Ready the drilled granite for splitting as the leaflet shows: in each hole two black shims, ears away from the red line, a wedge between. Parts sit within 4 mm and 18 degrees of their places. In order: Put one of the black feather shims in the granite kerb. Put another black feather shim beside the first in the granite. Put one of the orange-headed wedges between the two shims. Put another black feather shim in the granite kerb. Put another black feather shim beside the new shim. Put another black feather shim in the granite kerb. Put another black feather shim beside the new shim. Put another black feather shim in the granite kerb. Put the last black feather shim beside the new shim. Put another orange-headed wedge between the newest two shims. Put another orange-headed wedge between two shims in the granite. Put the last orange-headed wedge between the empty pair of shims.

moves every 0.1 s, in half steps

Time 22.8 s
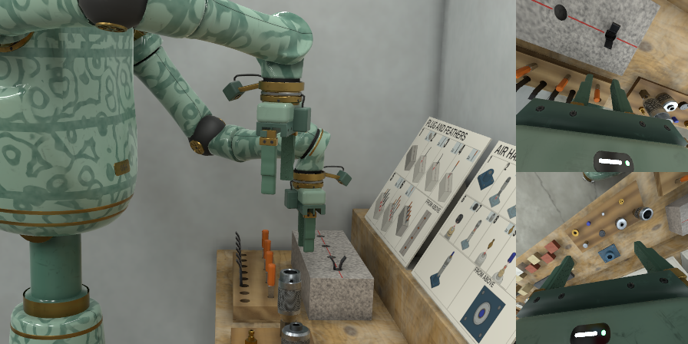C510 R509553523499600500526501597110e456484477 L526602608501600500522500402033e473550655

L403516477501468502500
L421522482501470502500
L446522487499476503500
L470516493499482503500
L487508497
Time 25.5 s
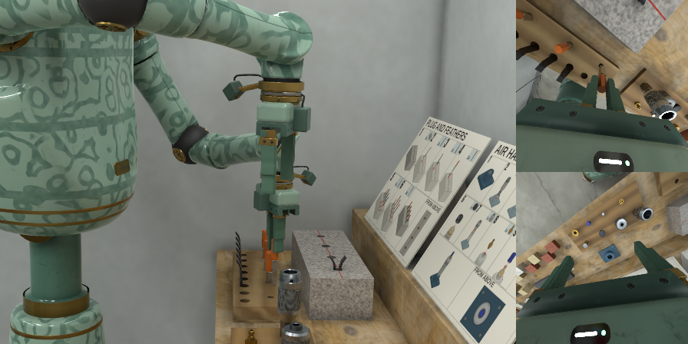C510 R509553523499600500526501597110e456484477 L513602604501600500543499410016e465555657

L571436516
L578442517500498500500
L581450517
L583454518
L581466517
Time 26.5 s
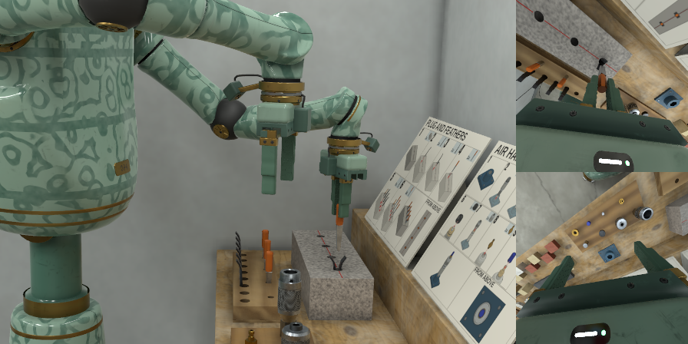C510 R510553523499600500526501597110e456484477 L546584612500600500544500410016e485540650

hold
hold
L499514498
L499530498500498500500
L497544499
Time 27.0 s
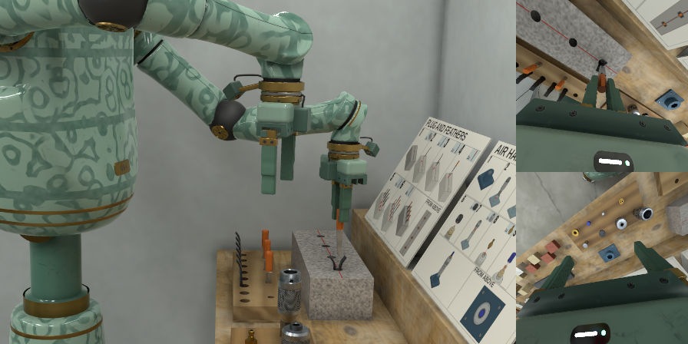C510 R509553523499600500526501597110e456484477 L546587612500600500544500410016e485541649

L498550501
L498554501
L498550501
L498540501
L500528500
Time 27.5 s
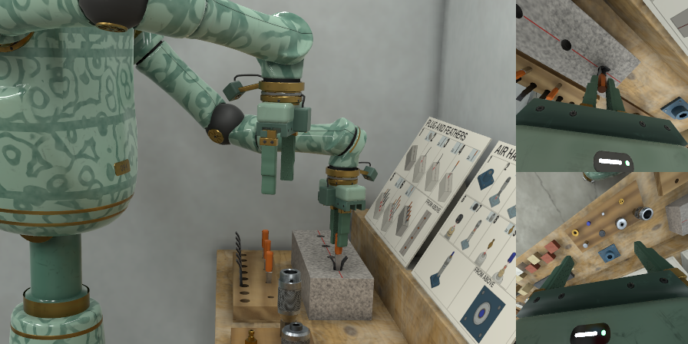C510 R509553523499600500526501597110e456484477 L546601612500600500544500410016e483543648

L499518498
L500512500
hold
L498500501
hold
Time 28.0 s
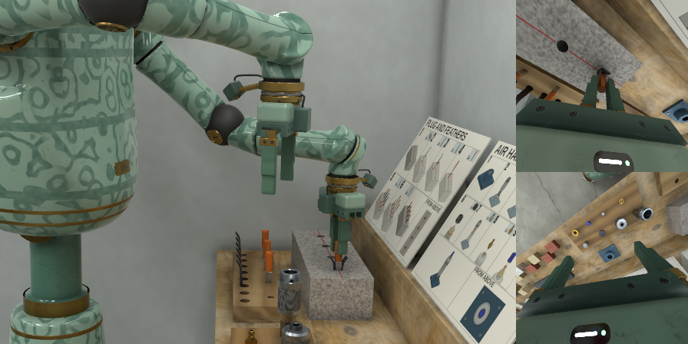C510 R510553523499600500526501597110e456484477 L546604612500600500544500410016e483543647

hold
L498500501500500500514
hold
hold
hold
L500488500
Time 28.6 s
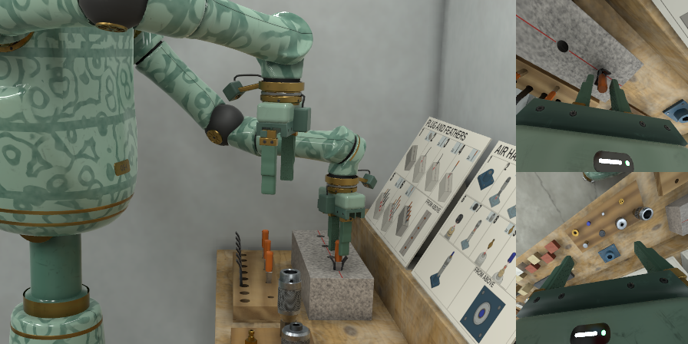C510 R509553523499600500526501597110e456484477 L546604612500600500544500410030e483543647

L500466500
L484452504500504500500e491508513
L457450508500510500500
L426468513500514500500
L403492517501518502500
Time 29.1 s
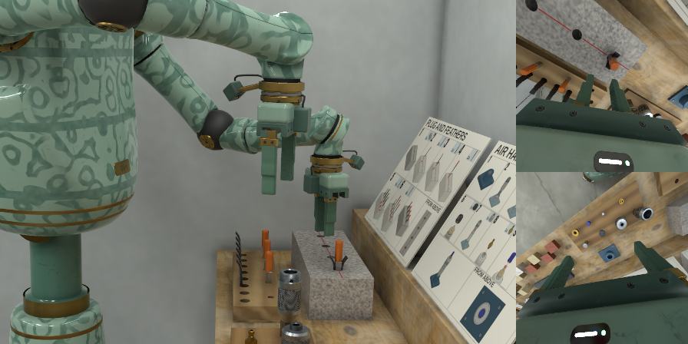C510 R509553523499600500526501597110e456484477 L536594613501600500538499407030e478547654

L390514518501520502500
L388524518501520502500
L390530518501520502500e429526554
L390536518501522502500e427522550
L396538517499522503500e430516547
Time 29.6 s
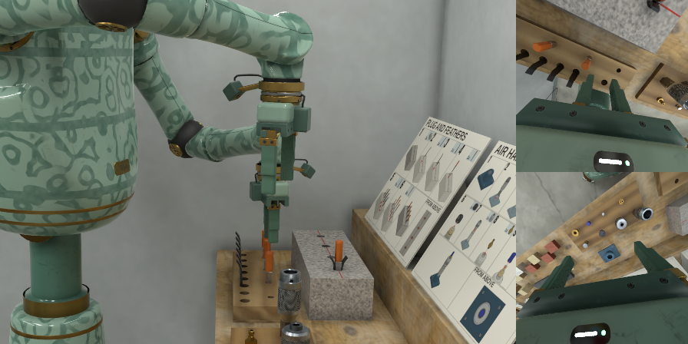C510 R509553523499600500526501597110e456484477 L508601618502600500519500402030e460554669

L405540517499522503500e436512541
L430536513501518502500
L453532508501516502500
L475522504500512500500
L489512501
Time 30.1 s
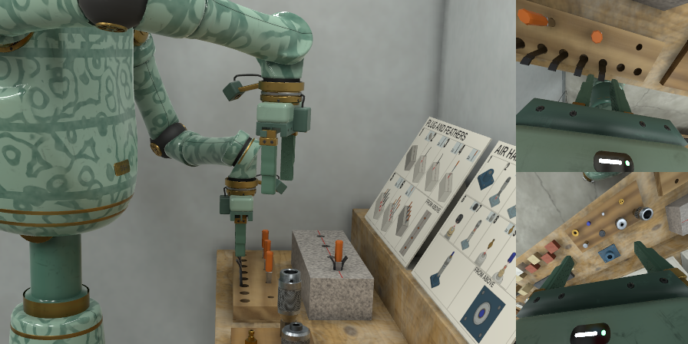C510 R509553523499600500526501597110e456484477 L494609620501600500505500400030e449556676

hold
hold
hold
L500518500
L500536500
L498538501
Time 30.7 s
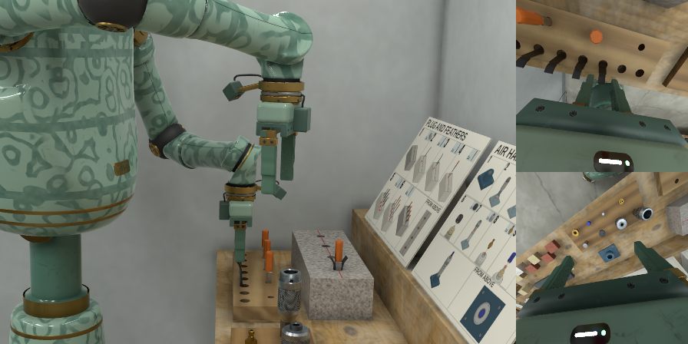C510 R509553523499600500526501597110e456484477 L494613620501600500505500400030e448556676

L498526501
L498512501
hold
L500500500
hold
L500498500500498500470
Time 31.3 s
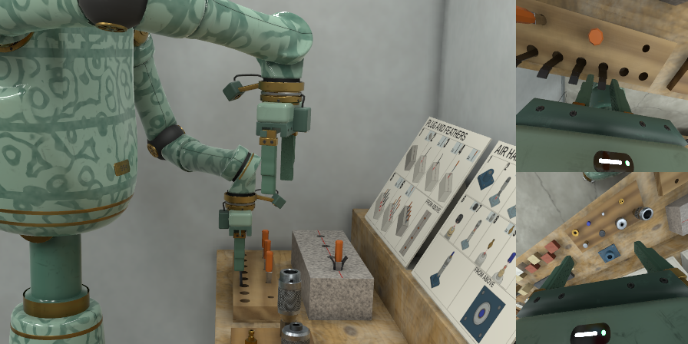C510 R509553523499600500526501597110e456484477 L494617620501600500505500400030e447557675

L500498500
L500500500500500500500
hold
L500498500
L500488500
L500472500
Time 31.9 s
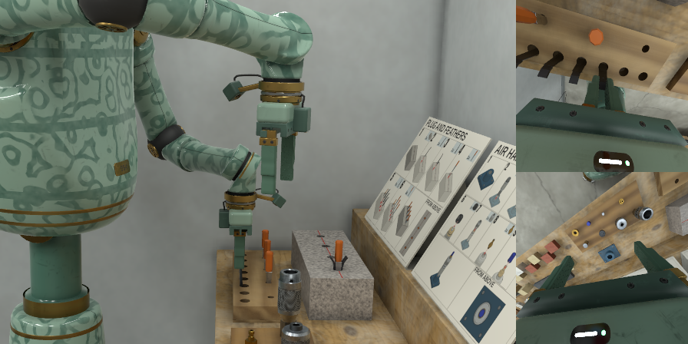C510 R509553523499600500526501597110e456484477 L494616620501600500506500400012e447557676

L498454501e504496504
L500442500500496500500e506494504
L502436499500480500500
L508434498498460501500
L520436499496436502500
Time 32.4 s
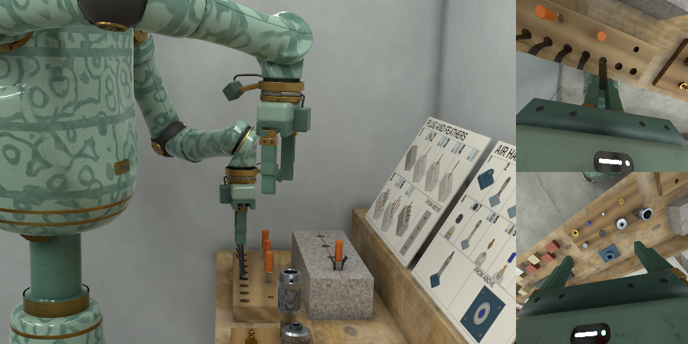C510 R509553523499600500526501597110e456484477 L495601620501600499520499402012e450555677

L531438500496416502500
L542446503497406504500e539488494
L552454505496402504500e541486493
L560462508496400504500e544484494
L565468510496400504500e544482494
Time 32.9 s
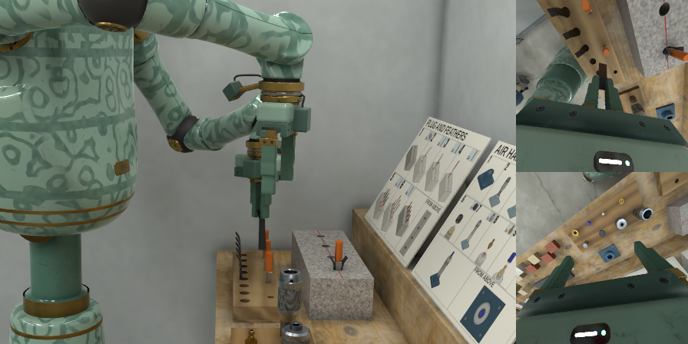C510 R509553523499600500526501597110e456484477 L505589621501600496581497441012e460551676

L570476509496400504500e539482489
L573482510496402504500e537484485
L573488510496402504500e534486483
L572494513494402505500e532488479
L573500515495400507500e529488477
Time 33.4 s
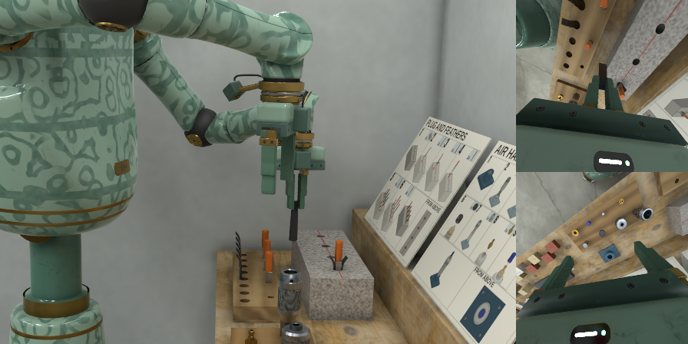C510 R509553523499600500526501597110e456484477 L525584624501600492594502535012e470547672

L573504517495400507500e529490474
L572510518497400508500e530490471
L567516518496402509500e527492469
L558520518496408509500
L548524516496416506500
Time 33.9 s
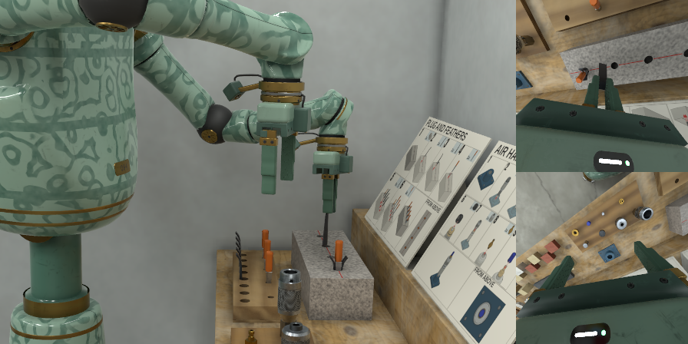C510 R510553523499600500526501597110e456484477 L543587629500599488531512594012e478544664

L530526511498434505500
L514522506498450505500
L504512504499472503500
hold
hold
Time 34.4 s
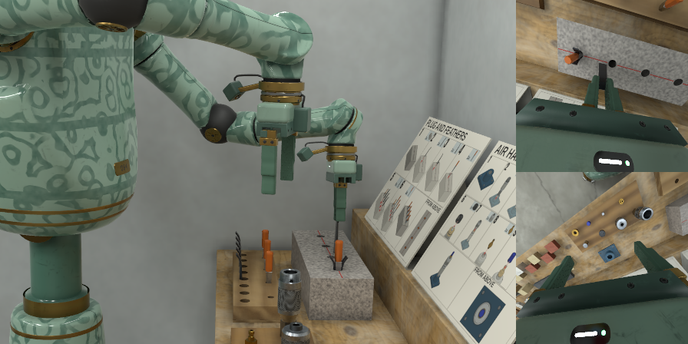C510 R509553523499600500526501597110e456484477 L548591631502599487494513599012e479544661

hold
hold
L497506513
L497514524499500503500
L497516526
L499512521
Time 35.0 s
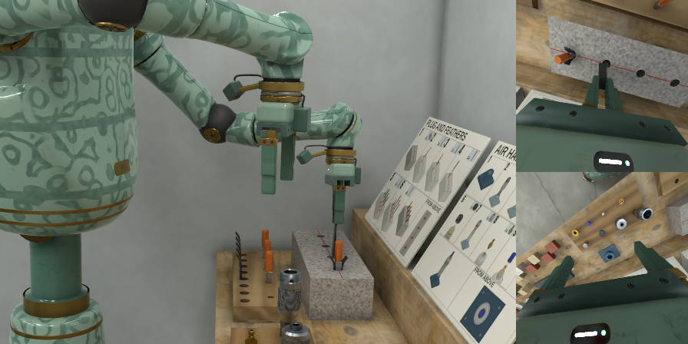C510 R509553523499600500526501597110e456484477 L548594635500599486494514599012e478544663

L499510512
L499508507
L498506505
L498504505502500499500
L499508498507500501500
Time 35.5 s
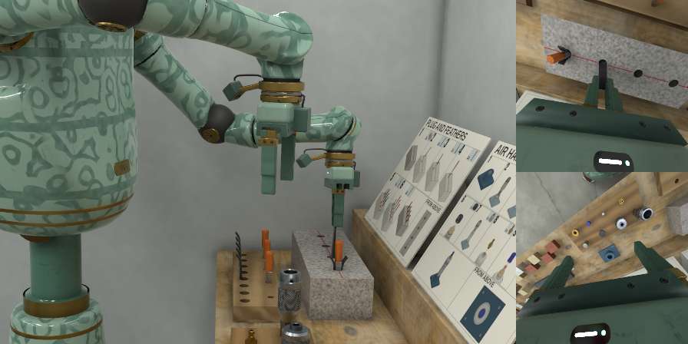C510 R509553523499600500526501597110e456484477 L548596636501599486494514599012e478544664

L498514492514502502500
L501526488521502501500
L501536488520500499500
L501544493513500500500
L500546496
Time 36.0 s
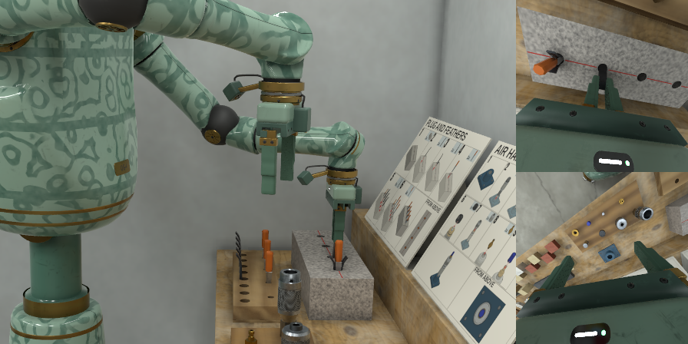C510 R509553523499600500526501597110e456484477 L548605634499600501494499600012e480544657

L499538498
L500528500
L498514501
hold
hold
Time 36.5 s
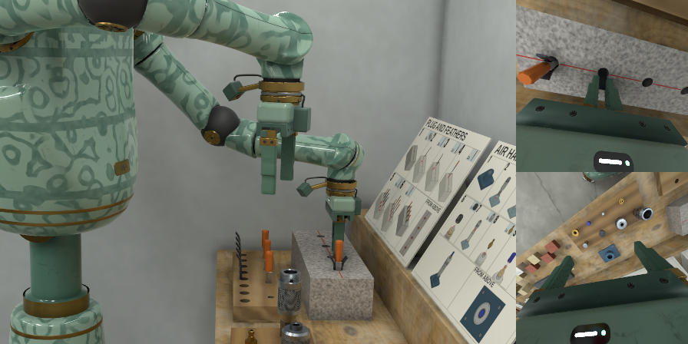C510 R509553523499600500526501597110e456484477 L548610634500600501494499600012e480545655

hold
L500500500500500500518
hold
hold
hold
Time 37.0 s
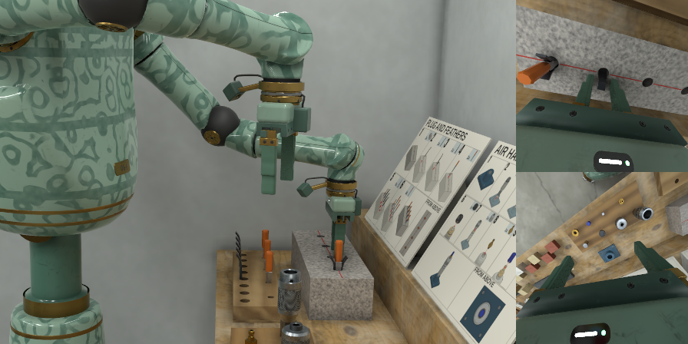C510 R509553523499600500526501597110e456484477 L548610634500600501494499600030e480544655

L498496501
L500478500
L494460501
L468452498
L436456499
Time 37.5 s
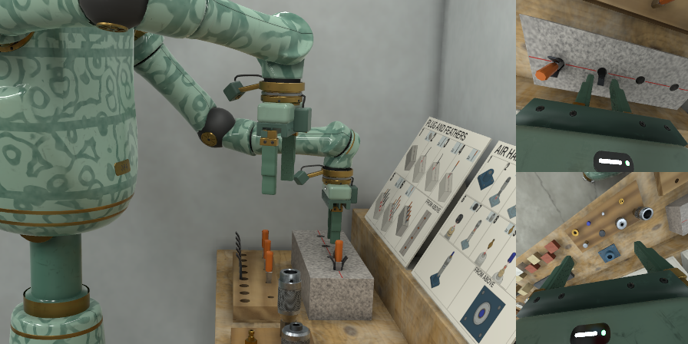C510 R510553523499600500526501597110e456484477 L546604634500600501494499600030e478546659

L409472497
L394490498
L386504497
L386510497
L386516497e420520541
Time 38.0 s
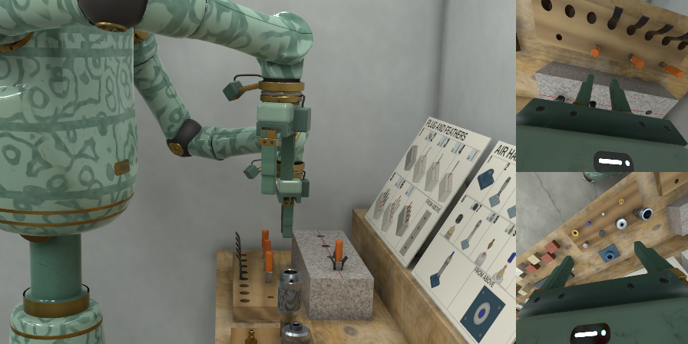C510 R509553523499600500526501597110e456484477 L517601633501600501494499600030e459554671

L391520497498500501500e419516534
L400524497e423512530
L411526498
L436526499501502502500
L462524499
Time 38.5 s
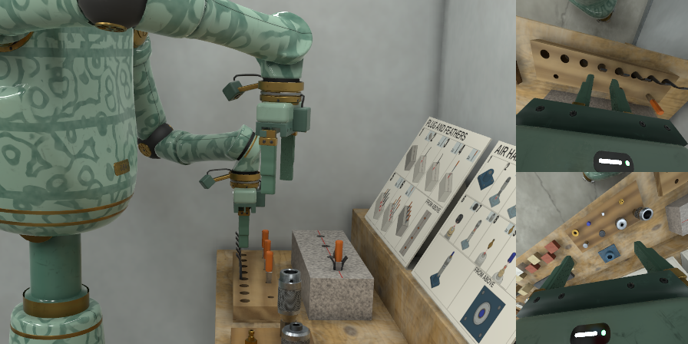C510 R509553523499600500526501597110e456484477 L495608632501600501495499600030e441557679

L482514500
hold
hold
L500520500
L500538500
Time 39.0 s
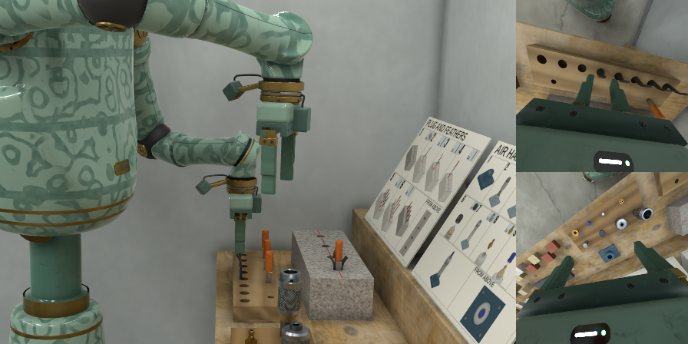C510 R509553523499600500526501597110e456484477 L494612632500600501496499600030e439557679

L499538498
L499526498
L500514500
L498504501
hold
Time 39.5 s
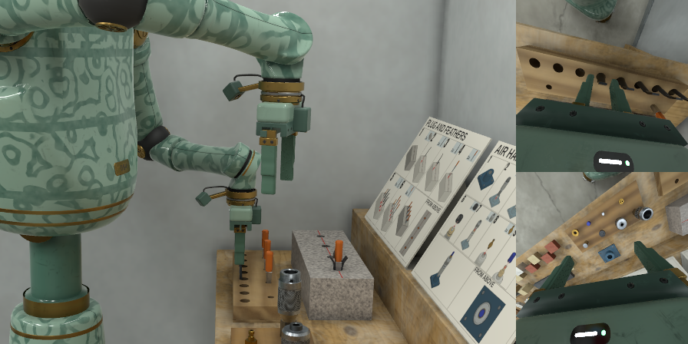C510 R509553523499600500526501597110e456484477 L494616632500600501496499600030e438558678

hold
L500500500500500500470
hold
hold
hold
L500496500
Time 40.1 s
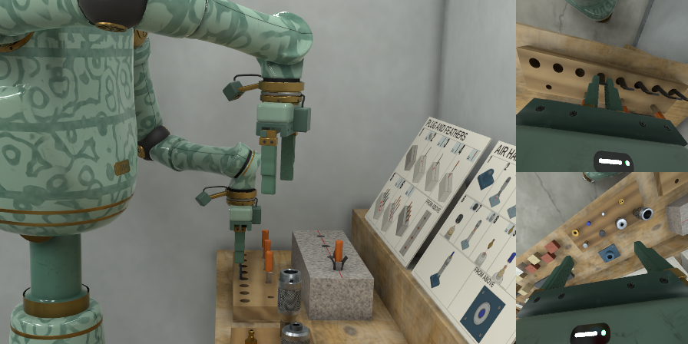C510 R509553523499600500526501597110e456484477 L494616632500600501496499600012e438558678

L500480500
L500458500
L502432499
L506414499503498501500
L523406502505498502500
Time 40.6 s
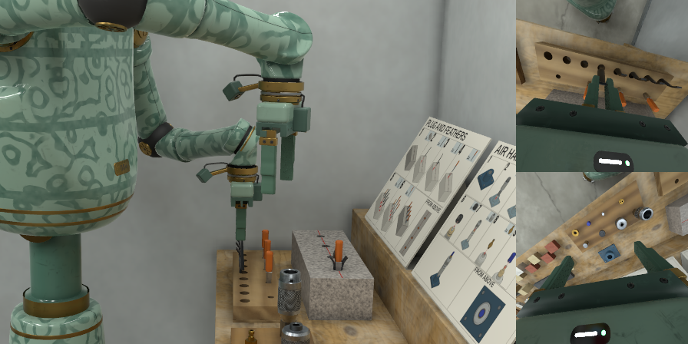C510 R509553523499600500526501597110e456484477 L495601632501600502495498600012e441556680

L544410502507500501500
L568426506507500501500
L587444508505500502500e595458501
L598464511505498502500e585464486
L603480513506498499500e573470476
